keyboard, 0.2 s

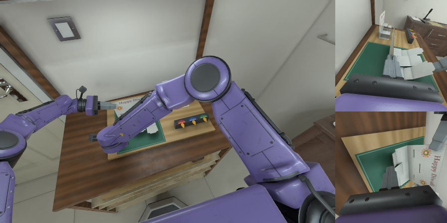R -209 562 318, -16 82 55, -23 -57 78, 0. L -286 533 467, 90 34 27, 29 0 -96, 0. Base. Head -15 51. Camera 666, 0 78 63, 100 0 0

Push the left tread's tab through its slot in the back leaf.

R> a8 r12 w32 L> x1
